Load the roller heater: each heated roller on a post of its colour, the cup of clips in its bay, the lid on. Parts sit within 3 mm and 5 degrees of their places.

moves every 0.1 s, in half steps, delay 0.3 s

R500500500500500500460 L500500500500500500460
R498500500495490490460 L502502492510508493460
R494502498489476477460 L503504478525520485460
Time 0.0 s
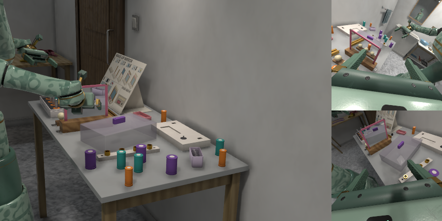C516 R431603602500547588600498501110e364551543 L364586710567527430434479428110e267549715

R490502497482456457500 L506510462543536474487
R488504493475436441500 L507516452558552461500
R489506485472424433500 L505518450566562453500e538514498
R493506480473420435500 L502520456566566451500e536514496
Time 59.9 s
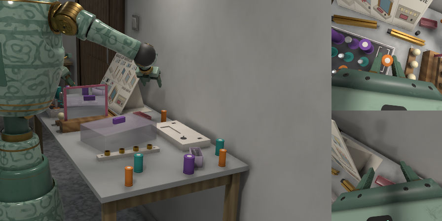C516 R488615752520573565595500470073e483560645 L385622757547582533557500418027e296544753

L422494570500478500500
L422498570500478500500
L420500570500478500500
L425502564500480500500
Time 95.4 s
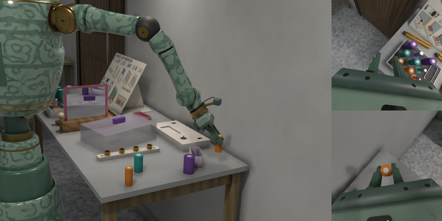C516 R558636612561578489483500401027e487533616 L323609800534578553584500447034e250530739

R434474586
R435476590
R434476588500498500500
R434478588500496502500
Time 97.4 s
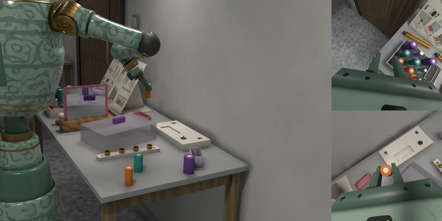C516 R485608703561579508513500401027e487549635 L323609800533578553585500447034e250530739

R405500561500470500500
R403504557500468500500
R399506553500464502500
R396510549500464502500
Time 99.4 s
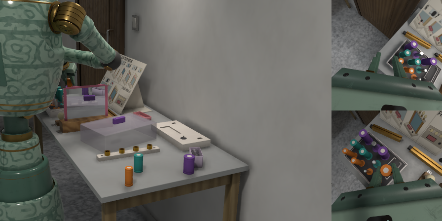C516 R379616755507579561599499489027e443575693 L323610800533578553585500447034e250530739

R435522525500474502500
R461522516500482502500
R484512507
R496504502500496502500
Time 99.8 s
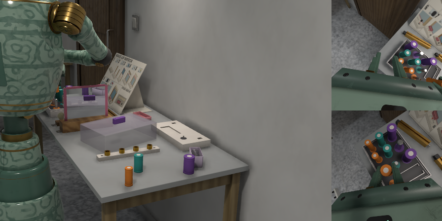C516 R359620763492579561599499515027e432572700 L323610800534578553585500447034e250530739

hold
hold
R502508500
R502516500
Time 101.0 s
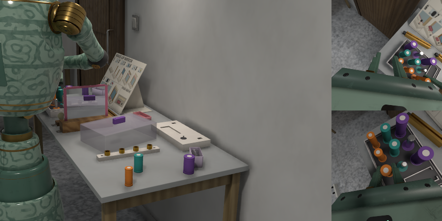C516 R355632764487579560598500521027e427574700 L323610800534578553584500447034e250530739

R500510500
R500506500500500500510
R500502500500500500507
hold
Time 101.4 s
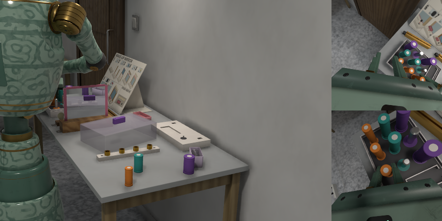C516 R356638764487579560598500521027e425576699 L323609800534578553584500447034e250530739

hold
R500494498
R500474498
R502448500
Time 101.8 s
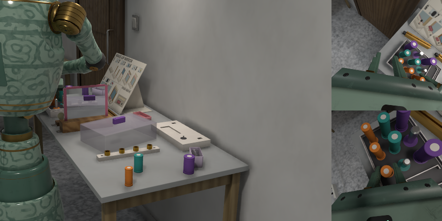C516 R355639765487579560598500521034e425577698 L323610800534578553584500447034e250530739

R508420498500506500500
R518402493502510500532
R539406484502514500500
R563420473502518500500
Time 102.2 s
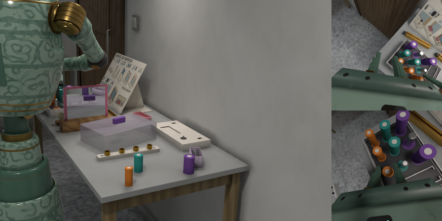C516 R356631764487579560598500521034e427575699 L323610800534578553584500446034e250530739

R582440466502520500500
R594456459502520500500
R600472455500520498500
R602484453500522498500
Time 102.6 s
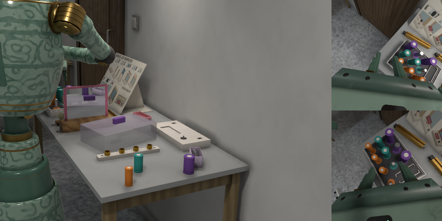C516 R366612760494578563600500510066e435571700 L323610800534578553584500446034e250530739

R606492452502524498500
R608496452502524498500
R606498452500524500500
R606500452500524500500
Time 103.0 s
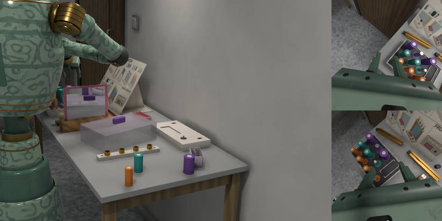C516 R387607751503577564600500495066e451570692 L323610800534578553584500446034e250530739

R608500452500524498500
R608500450500526498500
R606500450500528498500
R606500450500528498500
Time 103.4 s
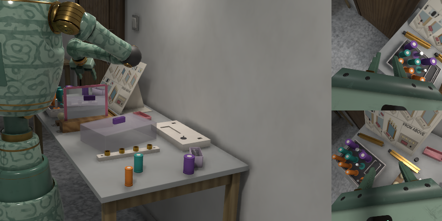C516 R410606741514577563598501478066e467568678 L323610800534578553584500446034e250530739

R606500450500526498500
R605500448500528500500
R605498448500530500500
R602498451500530498500
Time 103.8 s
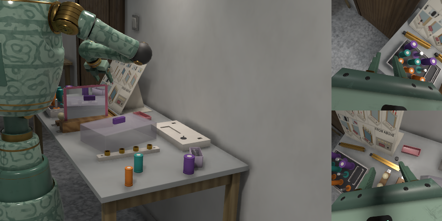C516 R432606731526576559591500459066e478562662 L323610800534578553584500446034e250530739

R601500445500530498500
R599500439500530500500
R591500431498530500500
R586504423498532500500
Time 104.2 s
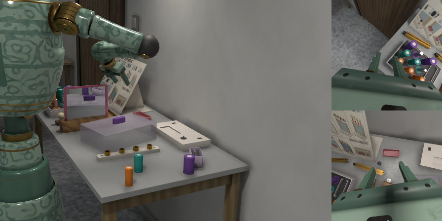C516 R455606720538576552581500441066e486552645 L323610800534578553584500446034e250530739

R576506414498534500500
R567508406498534500500
R553510401498532502500
R543510394498534502500
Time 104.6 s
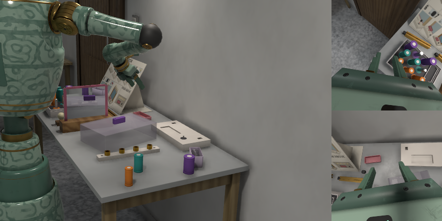C516 R474607705549577542565500424066e488540629 L323609800534578553584500446034e250530739

R532512388498534500500
R522514389498534500500
R510516387498534502500e486462465
R502516386498536504500e484468467
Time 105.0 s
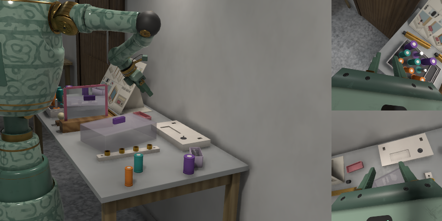C516 R485609683556578528544500410066e487528617 L323609800534578553584500446034e250530739

R498516386498536504500
R496516386498536502500
R494516386498534502500
R494516386500534504500
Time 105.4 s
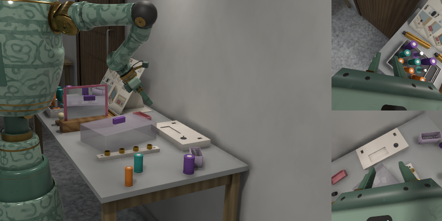C516 R488613659559580512519500402066e484519609 L323609800534578553584500446034e250530739

R494516386500534504500
R492518386500534504500
R492518386500534504500e489486489
R492520388500534504500e491488486
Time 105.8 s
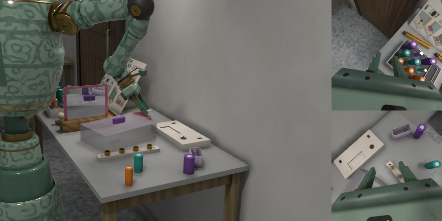C516 R487617634558581497494501400066e481512606 L323609800534578553584500446034e250530739

R494522390500532504500e493496490
R492526390500532504500e498506494
R493532398500530504500
R493532412500526504500
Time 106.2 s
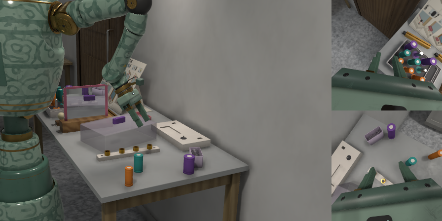C516 R485622610553583483469501405066e479509603 L323609800534578553584500446034e250530739

R497520446500516502500
hold
R498500500
hold
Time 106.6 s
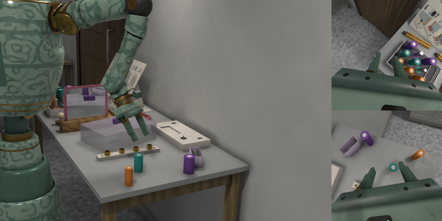C516 R484628590547585474451500413066e480512603 L323609800534578553584500446034e250530739

R500502498e507506512
R499514490500504500500e513516517
R499524484500508502500e515528521
R499518488e511520515
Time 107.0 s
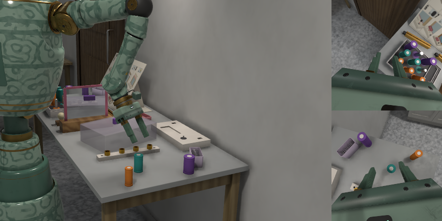C516 R484629589546585473450500414066e480513603 L323609800534578553584500446034e250530739

R500508494500502500500e502510502
Re500502498
R500498500
hold
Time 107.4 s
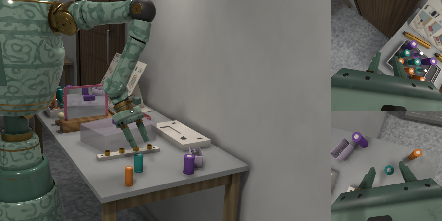C516 R484633587545585472447500415066e482517607 L323609800534578553584500446034e250530739

R500502500
R500520498
R500542498
R500558498
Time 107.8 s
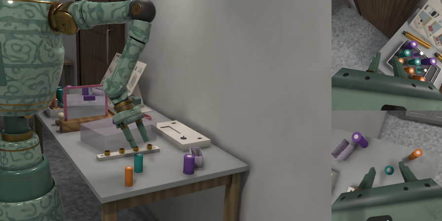C516 R484633587545585472446500416066e482517607 L323609800534578553584500446034e250530739

R500564498
R500554498
R500536500500500500476
R498520500
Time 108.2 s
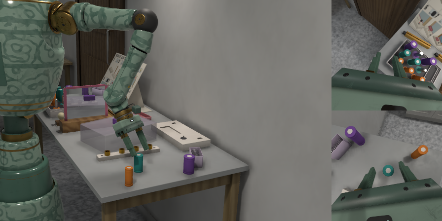C516 R484642586545585472447500415066e484526610 L323609800534578553584500446034e250530739

R498510500
hold
hold
R500498500500500500486
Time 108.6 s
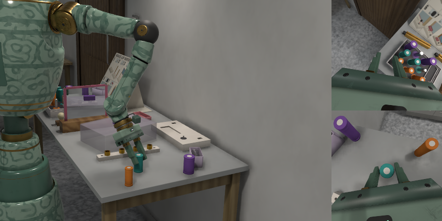C516 R484650586545585472447500415042e485536614 L323609800534578553584500446034e250530739

hold
hold
hold
R500496500500500500492
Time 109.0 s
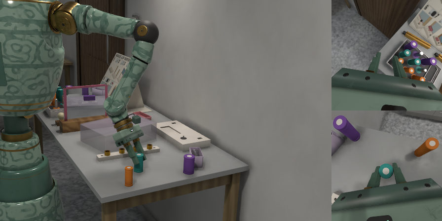C516 R484650586545585472447500415033e485536614 L323609800534578553584500447034e250530739

R500474500
R498452506500498500500
R498442534500490500500e497438484 Le500502500
R499446566500482500500
R499454590500478500500
R500462606500474500500
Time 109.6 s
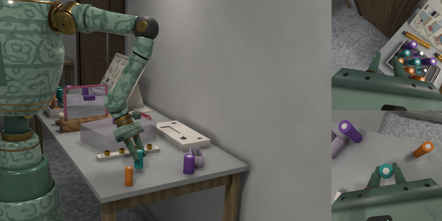C516 R484644587545585472447500415033e485530612 L323609800534578553584500446034e250530739

R498468612500472500500
R498474612500472500500
R498476614502472500500
R498478614502470500500
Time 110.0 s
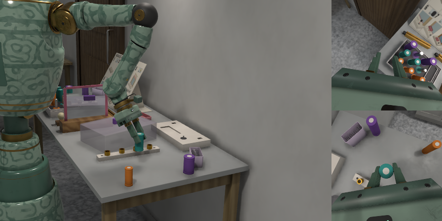C516 R484634605549585479461500408033e484520610 L323609800534578553585500447034e250530739

R498478614500470500500
R498478614500470500500
R496478614500470500500
R498478612502468500500
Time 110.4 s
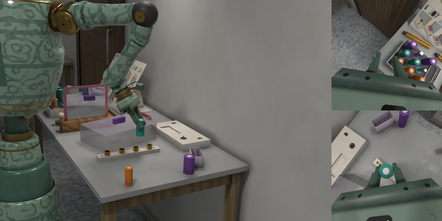C516 R483628629552585490481500402033e484520611 L323609800534578553585500447034e250530739

R496478614502466502500
R496476614500466502500
R492478615500466500500
R484478615502466500500
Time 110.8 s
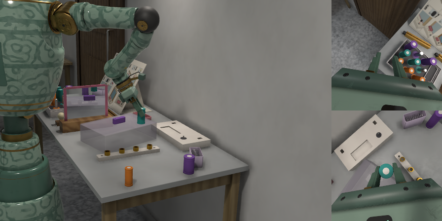C516 R482623654553585502504499400033e486525614 L323609800534578553585500447034e250530739

R476480613502466500500
R468480610502466500500
R457482604502466502500
R447484603500464502500e501544564
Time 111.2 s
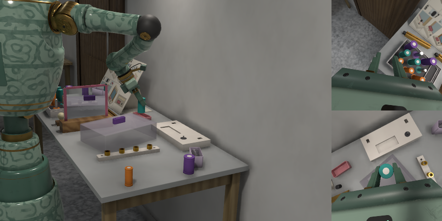C516 R480618678551585515529499404033e488532620 L323609800533578553585500447034e250530739

R437486595500464500500
R427486592502462500500
R418490584502462500500
R414492577500464500500
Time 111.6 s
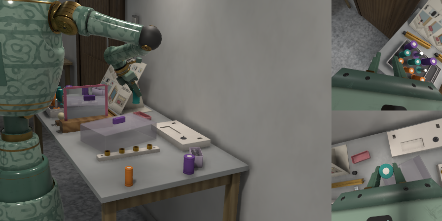C516 R471614701545585527552500415033e488543632 L323609800533578553585500447034e250530739

R406494571500464502500
R403496565500464502500
R401496561502462502500
R399496559502462502500
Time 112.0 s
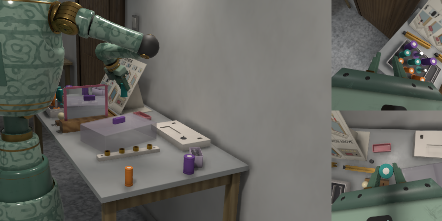C516 R454612720536585539574499432033e485553648 L323609800533578553585500447034e250530739

R399496559500464500500
R401496559500464500500
R399496559500464502500
R401496557502464502500
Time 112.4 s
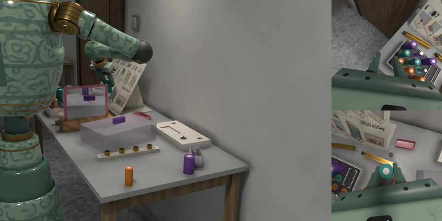C516 R433611733524585547589500455033e478561664 L323609800533578553585500447034e250530739

R399496557502464502500
R399498557500466502500
R399500557500466502500
R401504557502466502500
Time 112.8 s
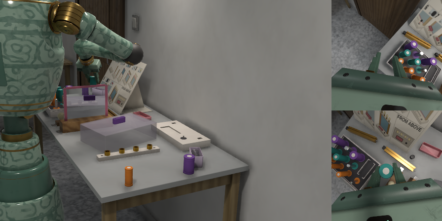C516 R411610746511585552598499481033e467565679 L323609800533578553585500447034e250530739

R401510557502468502500
R405518557500468502500
R415534551500470502500
R428548540502474502500
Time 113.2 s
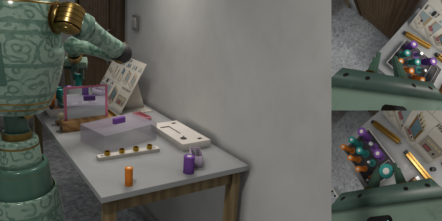C516 R389611758497585553600499506033e453566693 L323610800533578553585500447034e250530739

R455550524502480502500
R483540511502488502500
R498524502500494502500
hold
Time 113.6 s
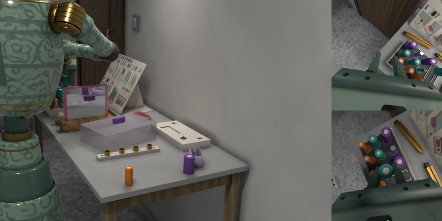C516 R370618769486585551596500528033e438568701 L323610800533578553585500447034e250530739

R502502498500500500500
hold
hold
R502506498
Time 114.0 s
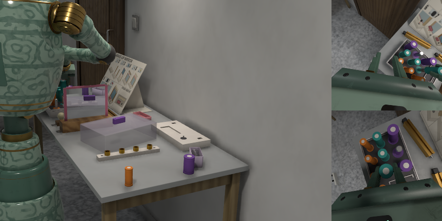C516 R367623771482585550594500534033e436569701 L323609800534578553584500446034e250530739

R502516498
R500520498
R500520498
R500526498
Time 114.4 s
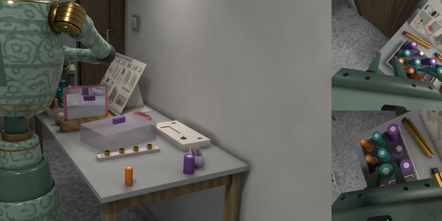C516 R367624771482585550594500534033e436570700 L323609800534578553584500447034e250530739

R500534498
R500540498
R500542498
R500532498
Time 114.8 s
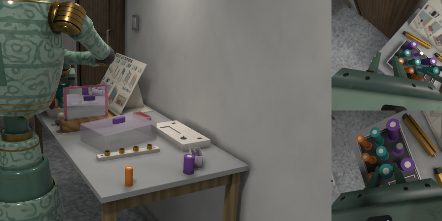C516 R367629771482585550594500534033e435572699 L323610800534578553584500447034e250530739

R502520498
R502510498
R500506500500500500510
R500504500500500500507
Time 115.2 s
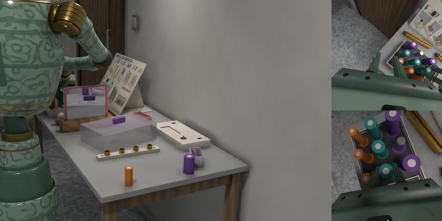C516 R367637771482585550594500534033e432575698 L323610800534578553584500447034e250530739

hold
hold
R500492498
R500470498
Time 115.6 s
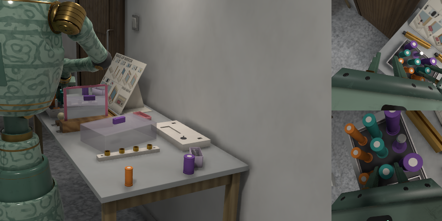C516 R367639770482585550594500534040e432575698 L323609800534578553584500447034e250530739

R502446500500502500500
R506420498500510500500
R516400493500518500513
R537402480498526498500
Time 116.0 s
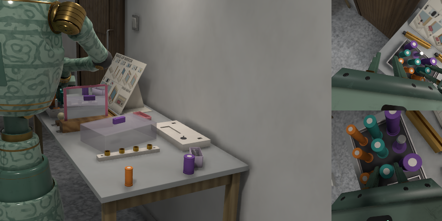C516 R367637770482585550594500534040e433574698 L323610800534578553584500446034e250530739

R560414467500532498500
R580438456500534500500
R591458449500534500500
R597476445498536498500
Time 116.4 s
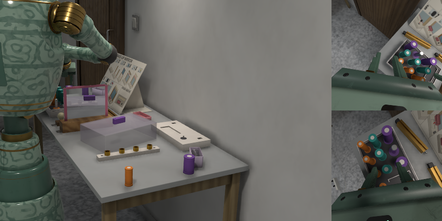C516 R372618768488585552598500522053e439569700 L323610800534578553584500446034e250530739

R599490441498536498500
R603498439500538498500
R603502439500538498500
R603504439498538498500
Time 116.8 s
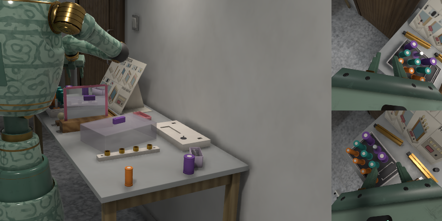C516 R390608758501585553600500497053e453566693 L323609800534578553584500446034e250530739

R603506439498538500500
R603508439500538500500
R603508437500540498500
R603506437500540498500
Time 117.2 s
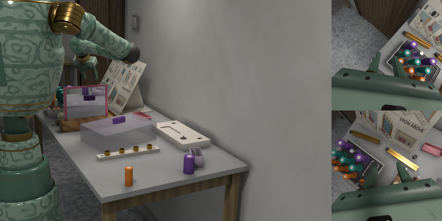C516 R412608745516585551595500470053e466565681 L323609800534578553584500446034e250530739

R601506437498538498500
R599506435498538498500
R599506431500540498500
R594504429500538498500
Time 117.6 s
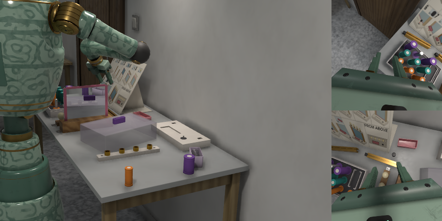C516 R434609733529584545583501445053e477561665 L323609800534578553584500446034e250530739

R592504425500538498500
R586504421500536498500
R582504418500536498500
R578504414500536500500
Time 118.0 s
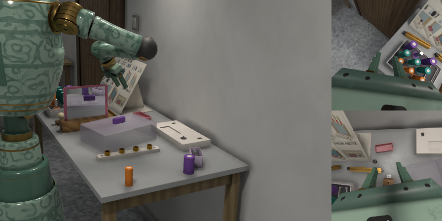C516 R455610718541584535565500424053e485554649 L323609800534578553584500446034e250530739

R575502410500534500500
R569502406500534498500
R565502402500534498500
R561502401498532498500
